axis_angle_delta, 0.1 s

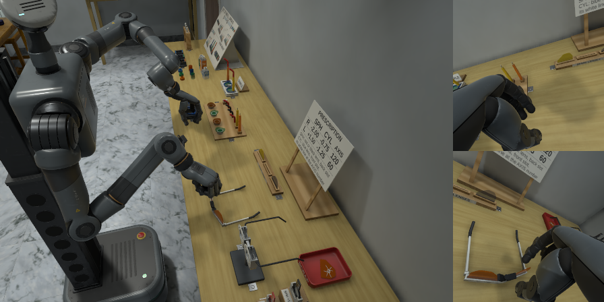R 452 -272 103, 4 -3 -100, 83 -55 5, 17, tips 16 24 123, 26 70 125, 6 44 75, -13 40 67. L 465 73 161, -4 -26 -96, -95 -29 12, 26, tips 17 -25 124, 25 -68 124, 6 -68 125, -13 -40 67. Base. Camera 322 -967 868, 21 74 -64, 96 -27 0

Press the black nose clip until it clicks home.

right position: 1.6 -0.9 3.5; rotation: 0.19 0.98 -0.08 1.4; gripper: 1.6; thumb: 0.0 0.0 0.0; index: 0.0 0.0 0.0; middle: 0.0 0.0 0.0; ring: 0.0 0.0 0.0
left position: 0.1 0.0 -0.1; rotation: 0.15 0.99 -0.06 0.1; gripper: 2.7; thumb: 0.0 0.0 0.0; index: 0.0 0.0 0.0; middle: 0.0 0.0 0.0; ring: 0.0 0.0 0.0
base: 0.0 0.0 0.0
